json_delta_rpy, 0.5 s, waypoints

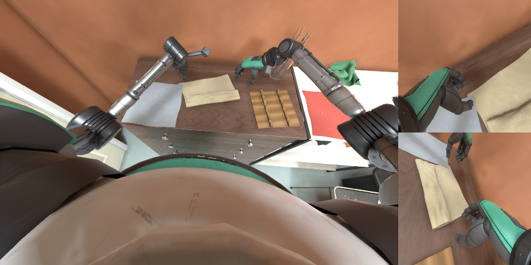R 577 -130 221, 0 -2 -100, 51 86 -1, 46, tips 15 16 124, 21 77 126, 4 77 126, -13 78 122, -28 81 110. L 561 160 231, -1 0 -100, -96 -29 1, 40, tips 15 -19 124, 21 -74 126, 4 -75 125, -13 -75 122, -28 -77 109. Base. Head 9 66. Camera 72 9 720, 38 6 -92, 15 -99 0

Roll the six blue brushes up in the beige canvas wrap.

{"right": {"position": {"x": 16.5, "y": 22.9, "z": 1.3}, "rotation": {"roll": 0.1, "pitch": -0.3, "yaw": -11.2}, "grip": 0.42, "thumb": {"thumb_x": 0.5, "thumb_y": 3.4, "thumb_z": -0.5}, "index": {"index_x": 0.0, "index_y": -2.3, "index_z": -0.5}, "middle": {"middle_x": 0.0, "middle_y": -1.8, "middle_z": -0.2}, "ring": {"ring_x": 0.0, "ring_y": -2.6, "ring_z": 0.0}, "little": {"little_x": -0.1, "little_y": -4.1, "little_z": -0.3}}, "left": {"position": {"x": 4.7, "y": 16.9, "z": 1.2}, "rotation": {"roll": 0.0, "pitch": 0.1, "yaw": -1.1}, "grip": 0.41, "thumb": {"thumb_x": 0.1, "thumb_y": 0.0, "thumb_z": 0.4}, "index": {"index_x": 0.0, "index_y": -0.2, "index_z": 0.0}, "middle": {"middle_x": 0.0, "middle_y": -0.4, "middle_z": 0.0}, "ring": {"ring_x": 0.0, "ring_y": 0.2, "ring_z": 0.0}, "little": {"little_x": 0.0, "little_y": 0.2, "little_z": 0.0}}, "base": {"forward": 0.0, "left": 0.2, "turn_left": 0.0}, "head": {"pan": -0.2, "tilt": -0.1}}
